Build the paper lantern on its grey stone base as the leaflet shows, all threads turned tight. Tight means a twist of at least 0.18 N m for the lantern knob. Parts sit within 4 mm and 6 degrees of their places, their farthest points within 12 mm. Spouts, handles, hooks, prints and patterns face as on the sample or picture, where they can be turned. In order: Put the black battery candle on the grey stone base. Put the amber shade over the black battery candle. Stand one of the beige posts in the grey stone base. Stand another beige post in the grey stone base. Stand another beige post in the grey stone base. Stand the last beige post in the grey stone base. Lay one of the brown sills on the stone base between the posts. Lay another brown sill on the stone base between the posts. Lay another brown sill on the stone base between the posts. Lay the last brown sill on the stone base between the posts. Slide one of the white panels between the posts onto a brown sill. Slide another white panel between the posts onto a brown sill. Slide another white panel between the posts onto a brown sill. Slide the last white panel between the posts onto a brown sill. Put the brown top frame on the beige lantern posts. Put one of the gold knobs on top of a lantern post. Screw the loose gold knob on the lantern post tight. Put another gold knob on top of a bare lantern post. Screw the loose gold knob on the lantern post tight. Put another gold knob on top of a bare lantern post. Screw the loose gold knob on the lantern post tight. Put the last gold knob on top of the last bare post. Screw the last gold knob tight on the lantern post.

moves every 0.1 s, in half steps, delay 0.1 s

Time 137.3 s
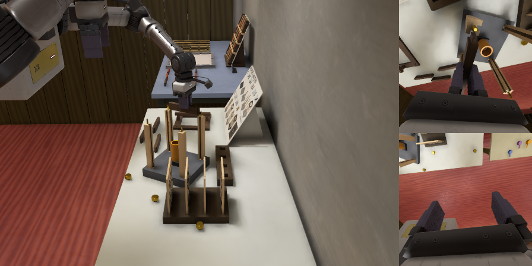C527 R442561467500600500508500400094e425539391 L485653601501600499455500411013e433573655

L500510500
L501510501
L501512501
L500510500
L500512500
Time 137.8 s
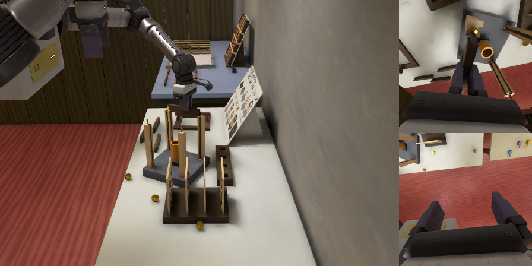C527 R442561467500600500508500400094e425539391 L486656601501600499455500411013e434575655

L500508500
L500504500499500499500
hold
hold
hold
